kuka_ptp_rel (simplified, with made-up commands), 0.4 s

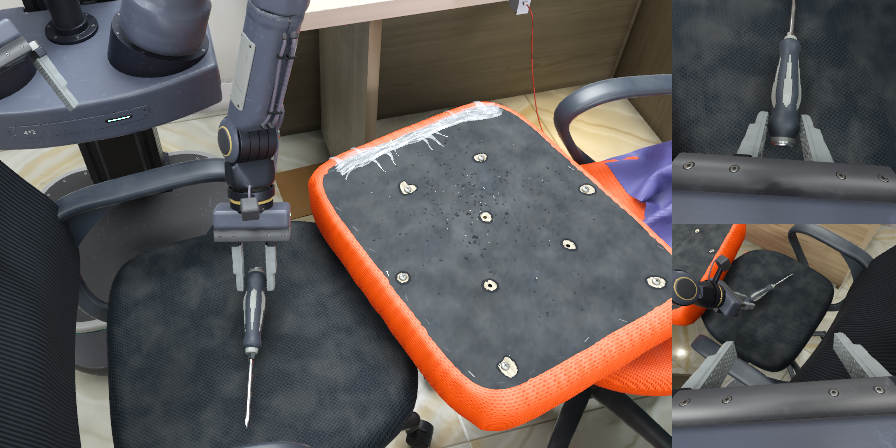R joints -84 9 -51 141 120 -4 50, 349 -23 872, 53 41 -74, 61 -79 0, 110. L joints 15 55 -3 121 -2 -28 146, 458 223 593, 50 -12 -86, -23 -97 0, 35. Torso joints 375. Camera 1095 192 1470, -63 16 -76, 24 97 0

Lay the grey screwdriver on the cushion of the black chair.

R: PTP_REL {A1 0.24, A2 -0.26, A3 0.36, A4 -0.05, A5 0.13, A6 -0.31, A7 -0.17}
L: PTP_REL {A1 1.57, A2 3.39, A3 -0.09, A4 -0.93, A5 -1.70, A6 -2.55, A7 0.31}
L: GRIP(25.7)
